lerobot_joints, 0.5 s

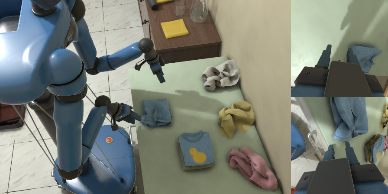R joints -62 -33 133 -34 -81 -22, 290 -81 857, 62 0 -78, 78 -11 62, 34. L joints -10 -2 126 6 -104 14, 453 128 911, 31 -16 -94, 1 -99 17, 46. Torso joints 675. Base. Camera 297 -898 2172, 4 58 -81, 99 -13 -5
{"right_j1.pos": -62.2, "right_j2.pos": -33.0, "right_j3.pos": 132.8, "right_j4.pos": -33.8, "right_j5.pos": -81.3, "right_j6.pos": -21.9, "right_grip.pos": 36, "left_j1.pos": -9.7, "left_j2.pos": -2.0, "left_j3.pos": 125.7, "left_j4.pos": 6.3, "left_j5.pos": -104.1, "left_j6.pos": 14.3, "left_grip.pos": 49, "t1.pos": 675.2, "forward.pos": 0.0, "left.pos": 0.0, "turn_left.pos": 0.0}

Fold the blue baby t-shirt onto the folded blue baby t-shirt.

{"right_j1.pos": -58.4, "right_j2.pos": -29.9, "right_j3.pos": 130.1, "right_j4.pos": -29.7, "right_j5.pos": -81.3, "right_j6.pos": -31.2, "right_grip.pos": 36, "left_j1.pos": -9.6, "left_j2.pos": -2.0, "left_j3.pos": 125.6, "left_j4.pos": 6.4, "left_j5.pos": -104.1, "left_j6.pos": 14.3, "left_grip.pos": 49, "t1.pos": 675.2, "forward.pos": 0.1, "left.pos": 0.2, "turn_left.pos": 0.0}
